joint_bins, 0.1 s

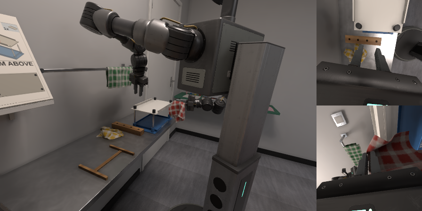R joints 39 44 -119 123 66 -10 -62, 415 -119 209, 77 63 -4, -4 -1 -100, 9. L joints 108 35 -115 132 -60 -16 111, 459 190 284, 28 -17 -95, -92 -34 -21, 31. Torso joints 867. Base. Camera -382 667 487, 76 -58 -28, -59 -81 7

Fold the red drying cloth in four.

119 124 133 119 132 131 136 7 128 128 128 128 128 128 128 71 128 128 128 128
